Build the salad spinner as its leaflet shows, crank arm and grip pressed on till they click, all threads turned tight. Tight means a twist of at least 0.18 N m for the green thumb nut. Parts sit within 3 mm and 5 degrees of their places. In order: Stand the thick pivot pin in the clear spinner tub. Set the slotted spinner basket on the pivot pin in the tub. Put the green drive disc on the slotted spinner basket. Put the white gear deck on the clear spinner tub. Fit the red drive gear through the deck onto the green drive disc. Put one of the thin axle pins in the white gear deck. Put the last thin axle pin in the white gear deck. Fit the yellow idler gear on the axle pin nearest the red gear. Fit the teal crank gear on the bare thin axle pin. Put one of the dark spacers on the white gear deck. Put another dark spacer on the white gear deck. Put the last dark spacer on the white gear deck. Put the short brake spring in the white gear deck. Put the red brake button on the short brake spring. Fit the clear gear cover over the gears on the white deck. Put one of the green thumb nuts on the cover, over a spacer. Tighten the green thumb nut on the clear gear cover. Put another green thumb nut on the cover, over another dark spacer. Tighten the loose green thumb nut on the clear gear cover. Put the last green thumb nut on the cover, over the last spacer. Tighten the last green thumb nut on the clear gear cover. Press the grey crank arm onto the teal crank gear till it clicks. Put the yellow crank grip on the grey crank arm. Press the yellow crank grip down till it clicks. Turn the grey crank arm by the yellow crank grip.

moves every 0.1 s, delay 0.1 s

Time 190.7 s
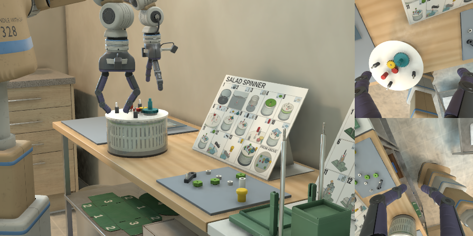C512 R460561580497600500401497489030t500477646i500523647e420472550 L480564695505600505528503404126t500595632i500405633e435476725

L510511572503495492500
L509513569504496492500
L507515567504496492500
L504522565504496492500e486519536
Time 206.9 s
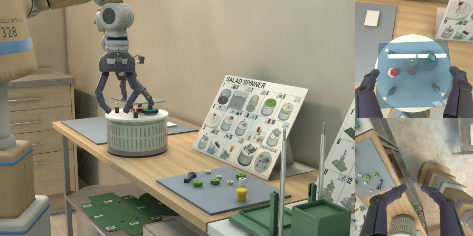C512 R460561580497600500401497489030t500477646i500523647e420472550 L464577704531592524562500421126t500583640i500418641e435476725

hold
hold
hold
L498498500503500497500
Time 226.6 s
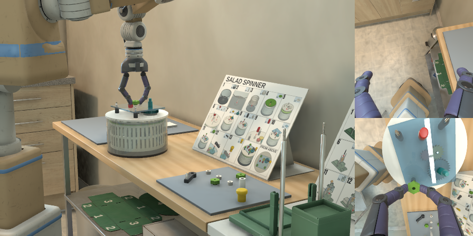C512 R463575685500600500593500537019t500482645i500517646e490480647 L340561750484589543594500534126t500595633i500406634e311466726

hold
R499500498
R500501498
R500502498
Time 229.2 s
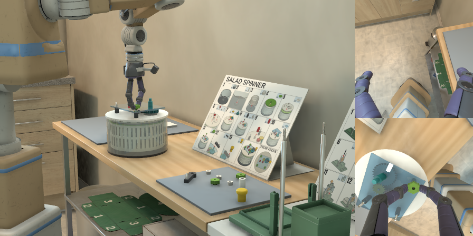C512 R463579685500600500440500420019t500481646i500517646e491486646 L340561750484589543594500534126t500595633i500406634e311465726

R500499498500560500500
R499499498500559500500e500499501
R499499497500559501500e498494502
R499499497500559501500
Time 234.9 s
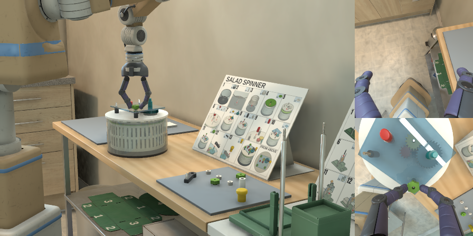C512 R463578685500600500590500457023t500480646i500520647e490480647 L340561750484589543594500534126t500595633i500406634e311465726

R499499499500560500500t500511496i500483494e500506501
R499499499500560500500t500516494i500478490
R500498499500560500500i500480491
R500498499500561500500t500516494i500480491
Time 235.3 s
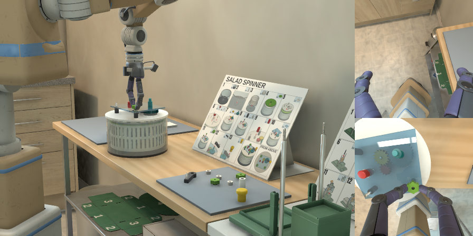C512 R463579685500600500525500403018t500481646i500516645e491482647 L340561750484589543594500534126t500595633i500406634e311466726

R500499499500560500500i500481492
R499499498500560500500e501505500
R500498498500560500500
R500498498499560500500
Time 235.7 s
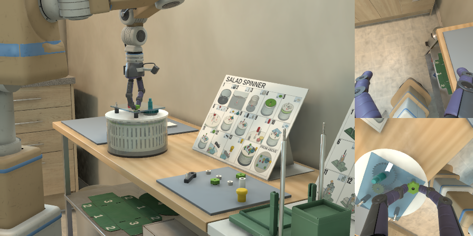C512 R463579685500600500443500418018t500481646i500516645e491485646 L340561750484589543594500534126t500595633i500406634e311465726

R500499498499561500500e499502502
R500499497500560500500e498497502
R500498497500559500500
R500498497500561500500
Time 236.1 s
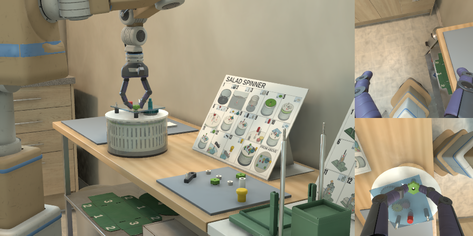C512 R463579685500600501400500490018t500482646i500516646e492485646 L340561750484589543594500534126t500595633i500406634e311465726

R500499497500561500500e499498502
R499499497500560500500
R499498497499559500500
R499499497500560501500e499501501
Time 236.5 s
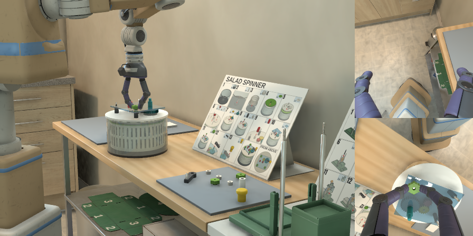C512 R463579685500600500429500570018t500483645i500517646e492486646 L340561750484589543594500534126t500595633i500406634e311465726

R499499497500560500500e499496502
R499498497500560500500
R499499498500560500500
R499499498500559500500e499503502
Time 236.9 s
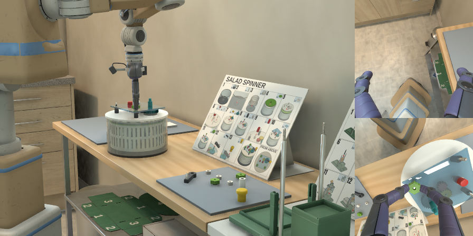C512 R463579685501600501497499600018t500483645i500518646e491486646 L340561750484589543594500534126t500595633i500406634e311465726

R499498498500547500500t500506497i500489496
R499498498500524500500t500501500i500500501
R499498498t500498500i500502500
R499498498500501500500t500496500i500504500
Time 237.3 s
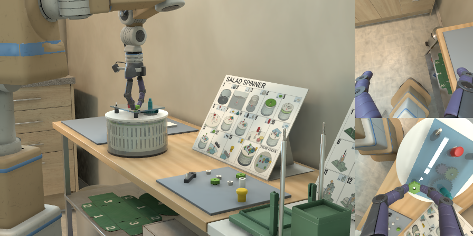C512 R463579685501600500548499588021t500482646i500520647e492487646 L340561750484589543594500534126t500595633i500406634e311465726

Rt500492500i500506499
Ri500507499
Ri500505500
Ri500502500
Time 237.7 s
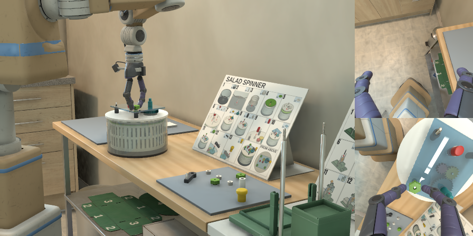C512 R463579685501600500549499587035t500475646i500526646e492487646 L340561750484589543594500534126t500595633i500406634e311465726

R499498499
Rt500499500
R499497499
hold
R499497499500487500500
R499498499500465500500
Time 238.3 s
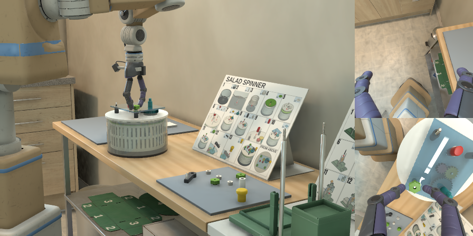C512 R463578685501600500547499588036t500473646i500527646e492486646 L340561750484589543594500534126t500595633i500406634e311465726

R499498499500449500500
R499499499500443500500
R499499499500441500500e498493502
R499498499500443500500
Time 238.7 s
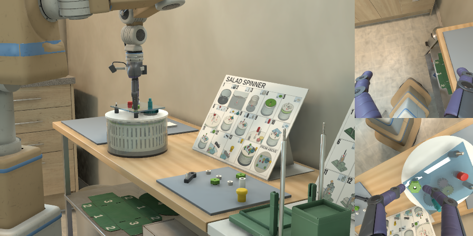C512 R463578685500600501477499597037t500473646i500527646e492485646 L340561750484589543594500534126t500595633i500406634e311465726

R499498499500442500500
R499498499500442499500
R499499499500442499500e495492505
R498499499500442500500
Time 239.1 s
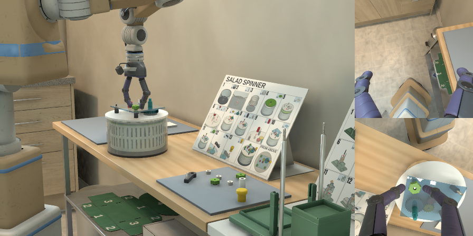C512 R463578685500600501412500548037t500473646i500527646e491482646 L340561750484589543594500534126t500595633i500406634e311466726

R499498499500443500500
R499498499500442500500
R499499499500442499500e495492505
R499499499500442500500
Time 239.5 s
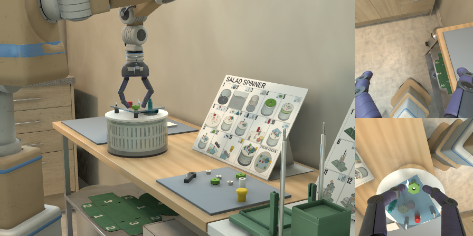C512 R463578685499600500405499467037t500473646i500527646e490479647 L340561750484589543594500534126t500595633i500406634e311466726

R499498499500442500500
R499498499500442500500e498500503
R499498499500442500500
R499499499500442500500
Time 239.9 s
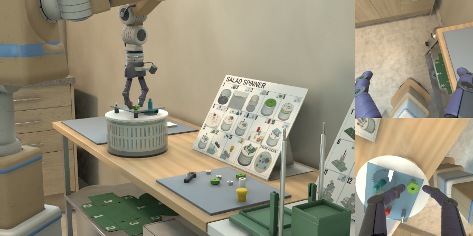C512 R463578685499600499462499408037t500473646i500527646e489478648 L340561750484589543594500534126t500595633i500406634e311465726

R499499499501443500500e499504502
R499498499501443500500
R499498499500454500500
R499499499500476499500
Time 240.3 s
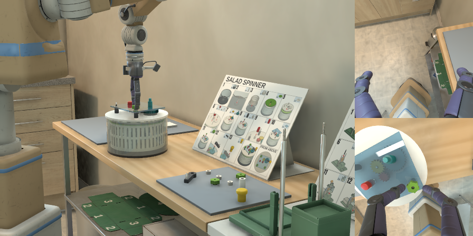C512 R463578685499600499541500409037t500473646i500527646e489478648 L340561750484589543594500534126t500595633i500406634e311465726

hold
hold
R499498499500500500500
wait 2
R499500500t500504500i500496500
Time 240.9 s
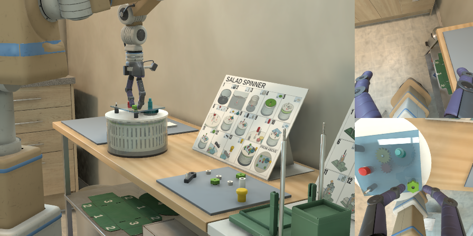C512 R463578685500600499552499414037t500473646i500527646e489477648 L340561750484589543594500534126t500595633i500406634e311465726

R499501500
R499501500t500504500
R499500499500505500500t500504500i500496500
R499499499500525500500t500504500i500496500
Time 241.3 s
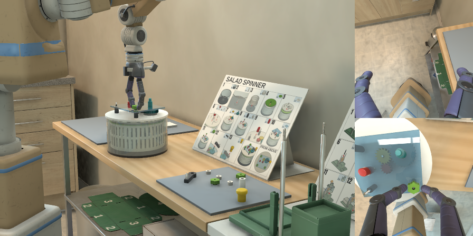C512 R463579685500600499550499413028t500478646i500523646e488478649 L340561750484589543594500534126t500595633i500406634e311465726

R500498499500545500500t500504500
R500498499500556500500t500499500i500496500
R500499499500557500500t500503499i500496499
R500499498500557500500t500509497i500488496
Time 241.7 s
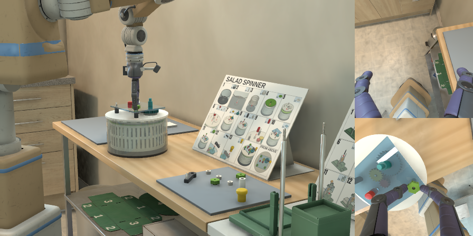C512 R463579685499600499479499402025t500478646i500520646e490481647 L340561750484589543594500534126t500595633i500406634e311465726

R499499499500557500500t500516494i500481492e502505499
R499499499500557500500t500516494i500480492
R499498498500557500500t500516494i500480492
R499498498500558500500
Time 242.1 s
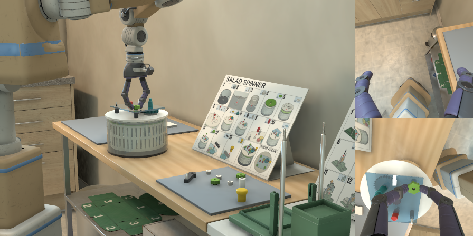C512 R463579685499600500414499449020t500481645i500518645e491484646 L340561750484589543594500534126t500595633i500406634e311465726

R499498498500558500500e499506501
R499498498500558500500
R499498498500559500500e498504502
R498498498500558500500e499497502
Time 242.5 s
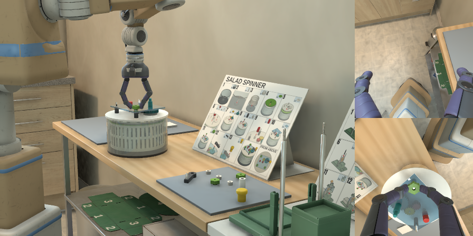C512 R463579685500600501405500531019t500482645i500518646e492486646 L340561750484589543594500534126t500595633i500406634e311465726

R498498498500557500500
R498498498500559500500
R499498499500558500500e499503502
R499499499500557501500e496496504
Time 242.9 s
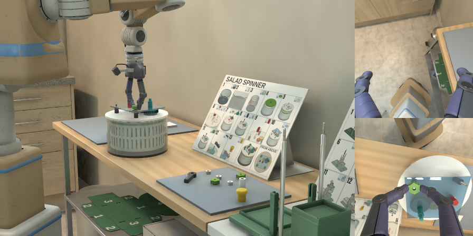C512 R463579685500600501459500591019t500482645i500518646e492487646 L340561750484589543594500534126t500595633i500406634e311466726

R499498499500557500500
R499498499500559500500
R499498499500554500500t500510496i500484494
R499498499500534500500t500503499i500495499e499500502
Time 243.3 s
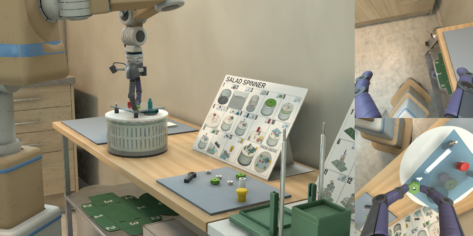C512 R463579685501600500539500592019t500482645i500518646e491488646 L340561750484589543594500534126t500595633i500406634e311466726

R499497499500512500500t500499500i500501500
Rt500497500i500503500
Rt500496500i500505500
R499497499t500494500i500506500
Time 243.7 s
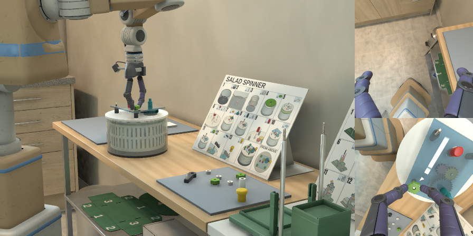C512 R463579685501600500548500588025t500479646i500521646e491487646 L340561750484589543594500534126t500595633i500406634e311465726

R499497499500497500500
R499498499500477500500
R499498499500455500500i500501500
R499498499500444500500
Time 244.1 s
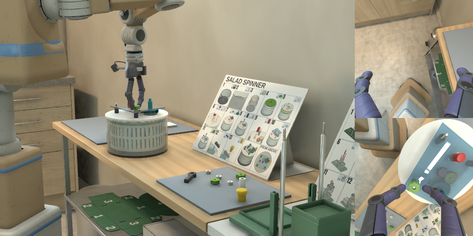C512 R463578685500600500518500598035t500474646i500526646e491486646 L340561750484589543594500534126t500595633i500406634e311466726

R499498499500443500500t500499500
R499499499501442500500e497492502
R499499499500441500500
R499498499500442500500
